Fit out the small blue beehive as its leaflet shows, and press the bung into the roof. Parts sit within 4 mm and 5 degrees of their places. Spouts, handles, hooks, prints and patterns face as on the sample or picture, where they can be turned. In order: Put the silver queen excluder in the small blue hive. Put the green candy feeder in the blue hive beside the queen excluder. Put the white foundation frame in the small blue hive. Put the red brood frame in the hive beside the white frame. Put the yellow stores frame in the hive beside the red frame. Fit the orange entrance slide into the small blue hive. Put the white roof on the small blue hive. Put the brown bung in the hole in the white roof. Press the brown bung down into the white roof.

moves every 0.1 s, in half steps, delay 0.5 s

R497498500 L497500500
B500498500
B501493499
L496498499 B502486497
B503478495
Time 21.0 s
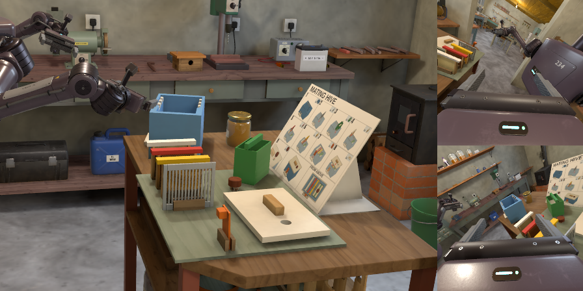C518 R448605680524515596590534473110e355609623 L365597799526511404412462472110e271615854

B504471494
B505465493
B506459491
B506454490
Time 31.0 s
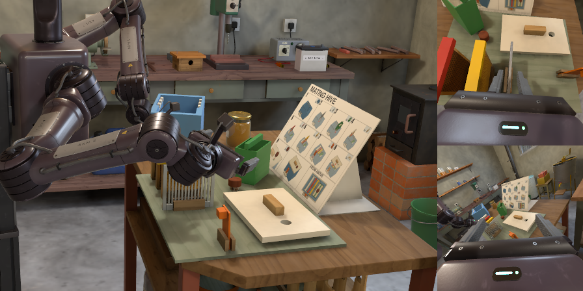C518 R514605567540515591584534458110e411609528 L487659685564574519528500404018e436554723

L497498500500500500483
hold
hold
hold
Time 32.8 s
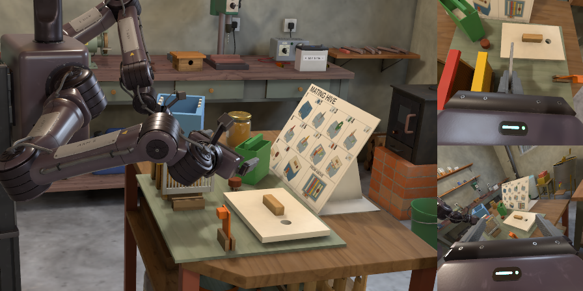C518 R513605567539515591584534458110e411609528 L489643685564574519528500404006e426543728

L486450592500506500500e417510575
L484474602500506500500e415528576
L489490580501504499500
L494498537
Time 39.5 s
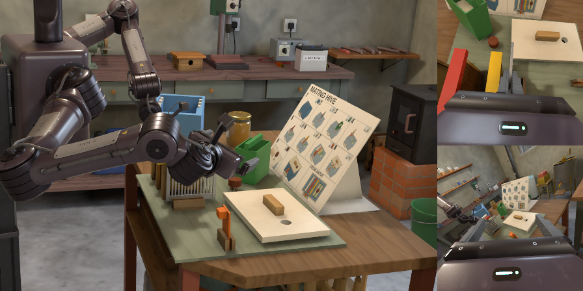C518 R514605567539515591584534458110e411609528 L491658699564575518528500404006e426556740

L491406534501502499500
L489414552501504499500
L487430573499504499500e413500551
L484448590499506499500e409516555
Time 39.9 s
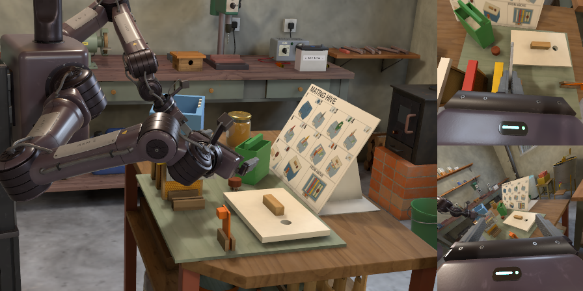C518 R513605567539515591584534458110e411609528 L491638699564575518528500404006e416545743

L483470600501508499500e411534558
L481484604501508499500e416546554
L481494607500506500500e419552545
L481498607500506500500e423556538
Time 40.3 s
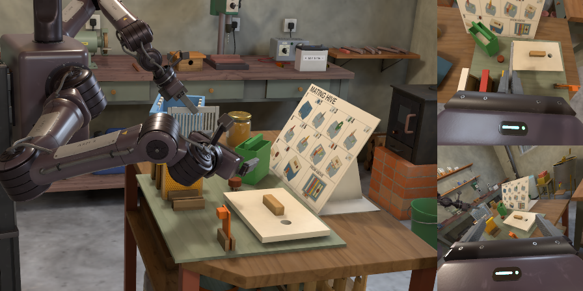C518 R514605567539515591584534458110e411609528 L490621706564574518527500404006e404541749

L481498607500506500500e429556530
L481498607501508499500
L481498607501508499500
L481498607500508500500
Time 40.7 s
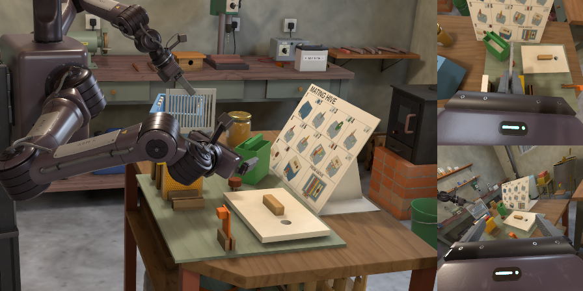C518 R513605568539515591584534458110e412609528 L486613730566574514521500402006e379551764

L481498607500506500500
L481498607501506499500
L480498606501508499500
L480498606500508500500
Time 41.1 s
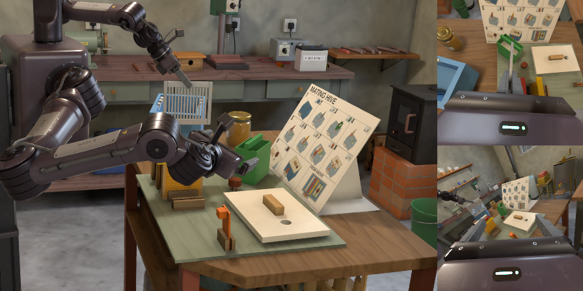C518 R513605567539515591584534458110e412609528 L483613754566574510515500401006e364563769

L481498607500506500500e507512504
L481498607501506499500
L480498606501508499500
L481496604501508499500
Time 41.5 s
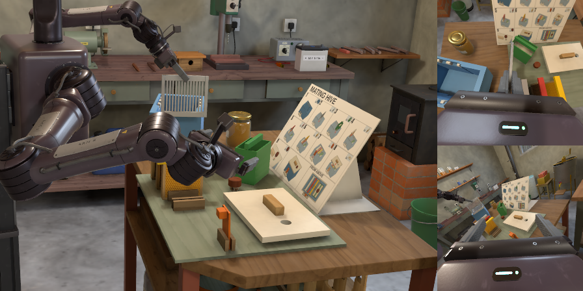C518 R513605567539515591584534458110e412609528 L479613778567574506510500400006e358570770

L483498594500506500500
L484502582500504500500
L488504562
L491504542503502500500
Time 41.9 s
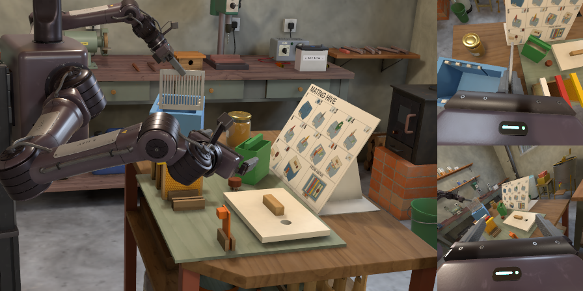C518 R513605568540515591584534458110e412609528 L476614802567574502504499400006e361572771

L492504527
L495506515
L496506507
L497504503
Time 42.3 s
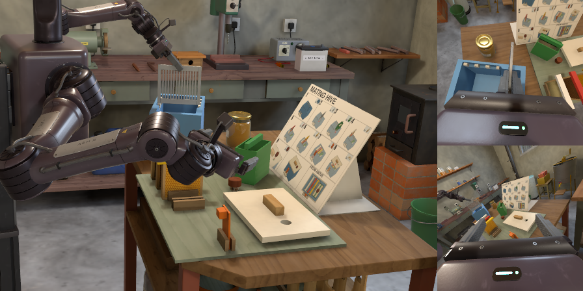C518 R513605568540515591584534458110e412609528 L473614822567574499499499400006e369569771

L497502500499502499500
hold
L499498499500500500500
hold
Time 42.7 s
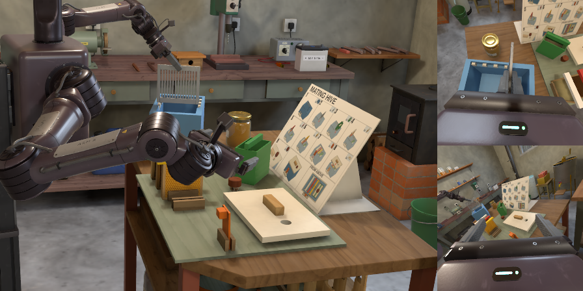C518 R513605568540515591584534458110e412609528 L472616827567574499498500400006e372569771

hold
hold
hold
hold
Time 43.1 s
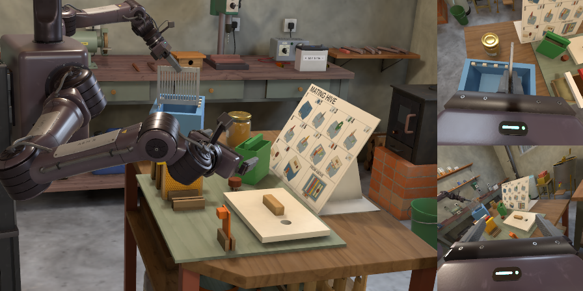C518 R513605568540515591584534458110e412609528 L472617828567574498497499400006e373569772

hold
L497496494
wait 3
L499506499
L501516499
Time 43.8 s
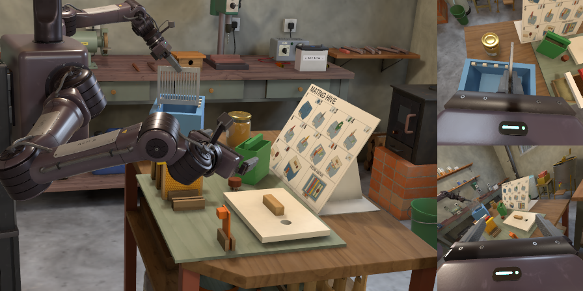C518 R513605568540515591584534458110e412609528 L472617827567574498498500400006e372569772

L500528500
L499538499
L496556499
L496570499
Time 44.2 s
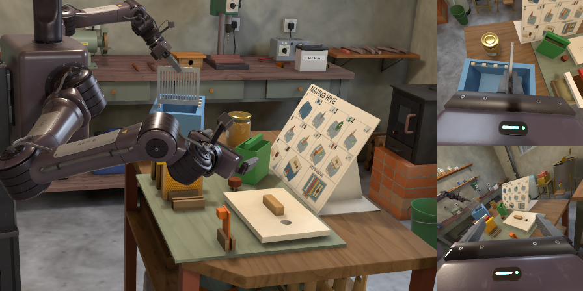C518 R513605568540515591584534458110e412609528 L472618827567574498498500400006e372569772

L496576499
L499576499
L499576499
L497576497501500501500
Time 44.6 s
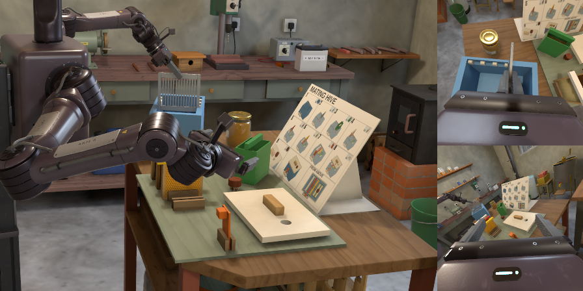C518 R513605568540515591584534458110e412609528 L472627827567574498498500400006e372573772

L496568499
L496554499
L497536497
L499522499500500500510
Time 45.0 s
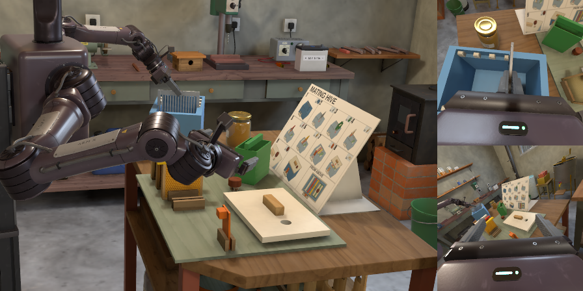C518 R513605568540515591584534458110e412609528 L472643827567574498497499400006e371578773

L499510499500500500507
hold
hold
hold
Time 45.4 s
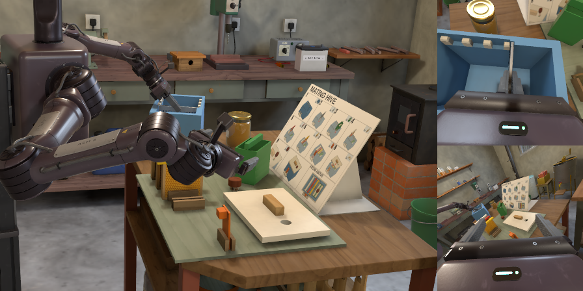C518 R513605568539515591584534458110e412609528 L472658827567574498498500400006e373584774

hold
hold
hold
L493488498
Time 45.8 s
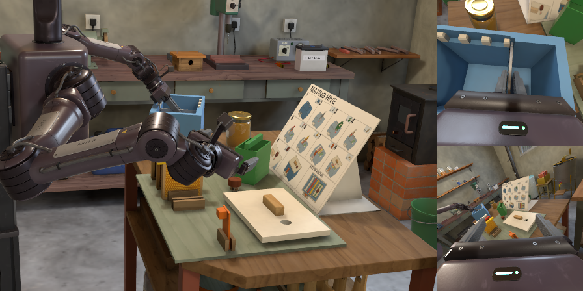C518 R513605567540515591584534458110e412609528 L472659827567574498498500400013e374585774

L487474498
L483456497
L483444494500498500500
L495450483500494500500
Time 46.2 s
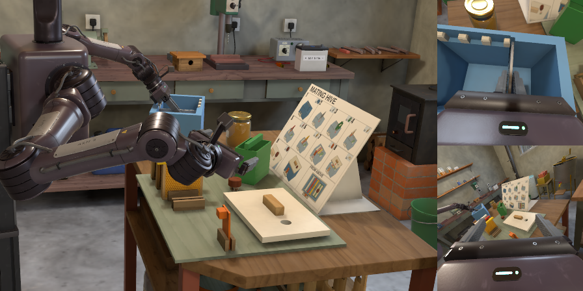C518 R513605568540515591584534458110e412609528 L472659827567575498498500400013e374585774

L513464468500488500522
L536480448500480500500
L553490432500472500500
L559496423500470500500
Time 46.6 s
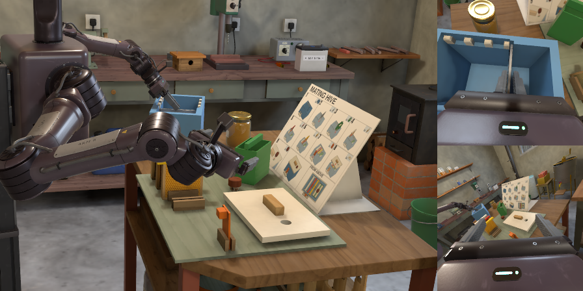C518 R513605568539515591584534458110e412609528 L470652827567574499498500400013e371583774

L562494420500470500500e530492502
L564494419500468500500e545486501
L564494419499468499500e562480498
L564496419500468500500e575482494
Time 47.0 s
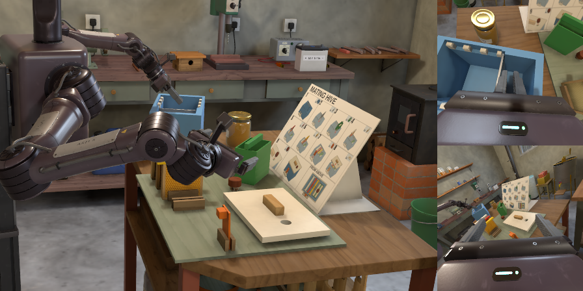C518 R513605568540515591584534458110e412609528 L477646816566575509513500401013e366581773

L564494419500468500500e589484489
L561496419500468500500e601484480
L561494419500468500500
L559494420500468500500
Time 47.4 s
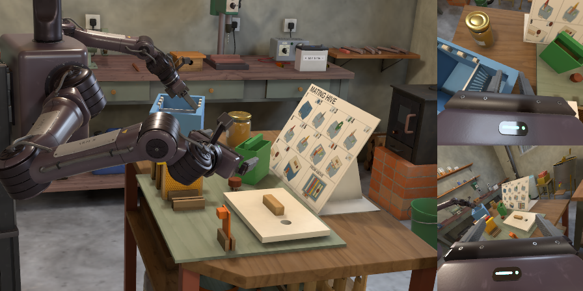C518 R513605567540515591584534458110e412609528 L491645799562575524536500407035e374579773

L559494420500466500500
L561496419500466500500
L561496419500468500500
L559498423500468500500
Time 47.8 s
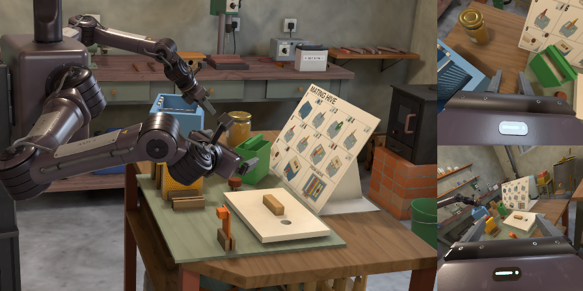C518 R514605567540515591584534458110e412609528 L506644781555575538557500418035e396575769

R496498501 L558502427500470497500
L555510439500472497500
L550516454500476500500
L539520477500484500500
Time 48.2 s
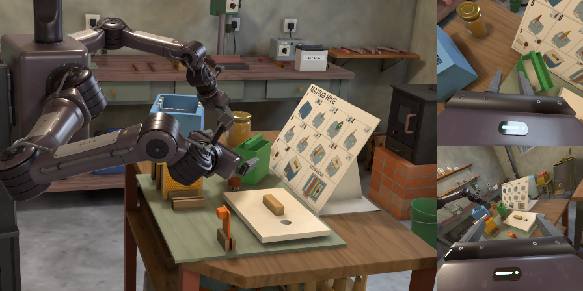C518 R514605567540515591584534458110e411609528 L520644763543575551576500435035e422575754

L524520496500490500500
L513516507
L504510507
L498506507501500499500
